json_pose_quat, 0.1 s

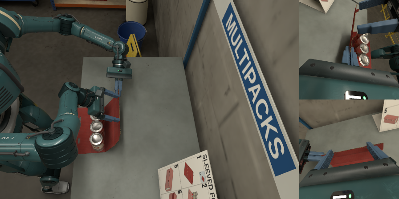R 484 -10 1032, 78 2 -62, 2 -100 0, 104. L 491 88 981, -9 -82 -56, -98 -2 18, 1. Base. Camera 513 -471 1878, 12 50 -86, 99 -8 9
{"right": {"position": [0.484, -0.010, 1.032], "rotation": [0.008, -0.901, -0.010, -0.434], "gripper": 0.104}, "left": {"position": [0.491, 0.088, 0.981], "rotation": [0.381, 0.661, -0.586, 0.272], "gripper": 0.001}, "base": [0.000, 0.000, 0.000]}

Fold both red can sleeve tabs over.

{"right": {"position": [0.493, -0.009, 1.030], "rotation": [0.010, -0.929, -0.013, -0.369]}, "left": {"position": [0.492, 0.089, 0.981], "rotation": [0.378, 0.661, -0.586, 0.275], "gripper": 0.000}}
